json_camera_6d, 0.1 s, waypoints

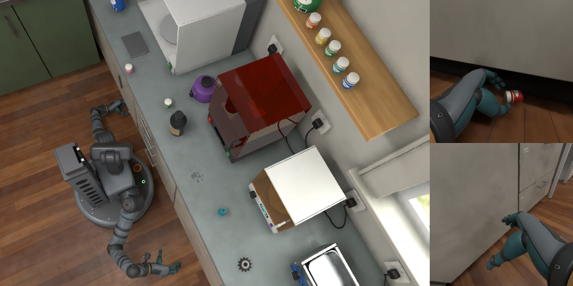R -226 579 1861, 29 -30 91, 83 55 -9, 96, tips 15 -12 123, 21 106 124, 4 106 125, -13 107 122, -28 104 102. L -584 -228 2490, 69 32 65, -43 90 2, 42, tips 15 -18 124, 23 -76 125, 6 -76 126, -10 -40 66, -21 -39 59. Camera 2347, 13 -34 -93
{"right": {"position": [-0.226, 0.579, 1.861], "rotation": [0.469, -0.783, -0.409, 0.833, 0.546, -0.089], "gripper": 0.096, "thumb": [0.015, -0.012, 0.123], "index": [0.021, 0.106, 0.124], "middle": [0.004, 0.106, 0.125], "ring": [-0.013, 0.107, 0.122], "little": [-0.028, 0.104, 0.102]}, "left": {"position": [-0.584, -0.228, 2.490], "rotation": [0.577, 0.294, -0.762, -0.432, 0.901, 0.020], "gripper": 0.042, "thumb": [0.015, -0.018, 0.124], "index": [0.023, -0.076, 0.125], "middle": [0.006, -0.076, 0.126], "ring": [-0.010, -0.040, 0.066], "little": [-0.021, -0.039, 0.059]}}

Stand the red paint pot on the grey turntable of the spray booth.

{"right": {"position": [-0.226, 0.578, 1.861], "rotation": [0.469, -0.783, -0.410, 0.833, 0.546, -0.089], "gripper": 0.096, "thumb": [0.015, -0.012, 0.123], "index": [0.021, 0.106, 0.124], "middle": [0.004, 0.106, 0.125], "ring": [-0.013, 0.107, 0.122], "little": [-0.028, 0.104, 0.102]}, "left": {"position": [-0.581, -0.226, 2.491], "rotation": [0.575, 0.299, -0.762, -0.440, 0.898, 0.020], "gripper": 0.043, "thumb": [0.015, -0.018, 0.124], "index": [0.023, -0.076, 0.125], "middle": [0.006, -0.076, 0.126], "ring": [-0.010, -0.040, 0.066], "little": [-0.021, -0.039, 0.060]}}
